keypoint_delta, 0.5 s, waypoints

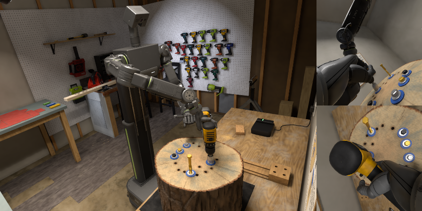R 210 472 775, 89 37 -28, -42 89 -15, 7, tips 28 26 94, 20 55 86, 4 36 75, -8 29 69, -25 42 67. L 95 526 898, -5 57 -82, 4 82 57, 0, tips 29 -55 86, 17 -35 54, 5 -34 54, -8 -32 49, -18 -32 46. Base. Camera 1566, -5 38 92, 99 12 0

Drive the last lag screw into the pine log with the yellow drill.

R499477500495511500500499502t497543479i494483458m500501467r499505470l506492471 L499484501498500501498500501t500499500i500500500m500500500r500500500l500500500 B500500500
